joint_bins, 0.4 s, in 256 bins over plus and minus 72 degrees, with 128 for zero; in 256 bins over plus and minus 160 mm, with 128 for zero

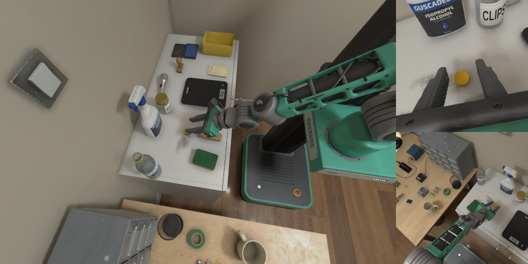R joints 84 -2 55 88 10 -10 10, 64 -601 65, -9 -76 -64, -99 12 0, 45. Torso joints 488. Camera 391 -507 706, -42 -8 -90, -16 99 -2

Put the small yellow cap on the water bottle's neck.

127 141 130 118 129 123 130 104 128
